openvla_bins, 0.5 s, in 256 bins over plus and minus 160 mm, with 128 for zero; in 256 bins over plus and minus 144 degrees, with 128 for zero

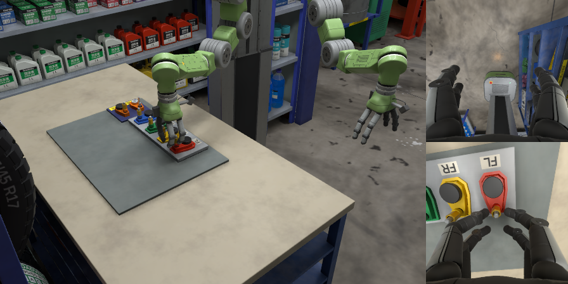R -137 -9 1368, 2 83 56, 54 46 -71, 25, tips 18 -20 147, 18 20 146, -18 20 147, -18 -20 146. L 544 -35 1390, 1 83 56, -86 30 -42, 126, tips 18 74 147, 18 -74 147, -18 -74 147, -18 74 147. Base. Camera 826, -1 -83 -55

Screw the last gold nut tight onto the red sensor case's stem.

141 131 123 127 84 99 51 128 128 128 128 128 128 128 129 128 128 128 128 128 128 128 128 128 128 255 128 128 128 128 128 128 128 128 128 128 128 128 128 128 128
